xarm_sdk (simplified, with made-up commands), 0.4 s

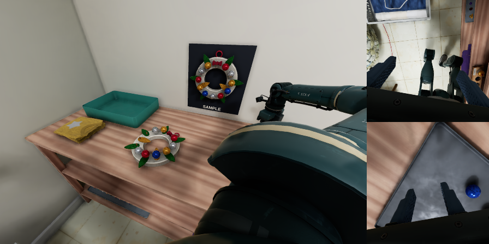R 111 -703 96, 0 1 -100, -35 -94 -1, 46. L 362 206 346, 0 0 -100, 0 -100 0, 110. Base. Head -50 35. Camera 86 -67 504, 53 -63 -57, -77 -64 0
right.set_servo_cartesian([110.8, -703.4, 95.5, -179.6, 0.0, -20.2])
right.set_gripper_position(355)
left.set_servo_cartesian([361.9, 206.2, 346.3, 179.9, 0.0, 0.0])
left.set_gripper_position(850)
base.move(0.0, 0.0, 0.0)
head.move(-50.1, 35.1)

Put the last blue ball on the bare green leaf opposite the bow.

right.set_servo_cartesian([34.6, -763.3, 87.4, -179.6, -0.1, -26.8])
left.set_servo_cartesian([362.0, 206.2, 346.3, 180.0, 0.0, 0.0])
base.move(-0.2, -0.1, 0.0)
